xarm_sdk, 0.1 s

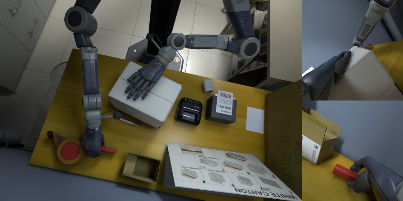R 769 -130 781, 26 18 -95, 96 2 27, 17, tips 15 30 124, 24 61 125, 5 62 125, -10 43 55, -22 42 51. L 477 -19 890, 41 -22 -89, -79 41 -46, 28, tips 49 -106 74, 27 -143 97, 4 -154 102, -18 -145 97, -40 -123 85. Base. Camera 769 33 1645, -30 1 -95, -20 98 7
right.set_servo_cartesian([768.5, -129.8, 780.6, 164.0, -9.6, 93.9])
right.set_gripper_position(149)
right.move_thumb(15.1, 29.6, 124.3)
right.move_index(24.0, 61.2, 125.3)
right.move_middle(5.0, 61.5, 125.3)
right.move_ring(-10.0, 43.1, 55.4)
right.move_little(-21.8, 41.7, 50.6)
left.set_servo_cartesian([476.8, -19.0, 890.1, -152.5, -0.4, -117.6])
left.set_gripper_position(248)
left.move_thumb(49.4, -105.6, 74.0)
left.move_index(26.7, -143.5, 96.7)
left.move_middle(4.2, -153.7, 102.0)
left.move_ring(-18.0, -144.8, 97.4)
left.move_little(-39.9, -122.8, 85.1)
base.move(0.0, 0.0, 0.0)

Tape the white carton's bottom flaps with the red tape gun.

right.set_servo_cartesian([769.4, -131.5, 789.4, 164.4, -9.4, 93.9])
right.set_gripper_position(19)
right.move_thumb(19.3, 62.3, 110.5)
right.move_index(21.3, 44.7, 119.4)
right.move_middle(4.9, 44.9, 117.3)
right.move_ring(-10.1, 43.4, 55.2)
right.move_little(-21.1, 40.9, 51.1)
left.set_servo_cartesian([476.4, -19.0, 880.8, -153.9, 0.1, -117.6])
left.set_gripper_position(226)
left.move_thumb(49.3, -105.5, 74.4)
left.move_index(27.4, -141.3, 99.7)
left.move_middle(4.5, -150.3, 106.8)
left.move_ring(-16.7, -141.7, 101.2)
left.move_little(-39.7, -123.4, 84.8)
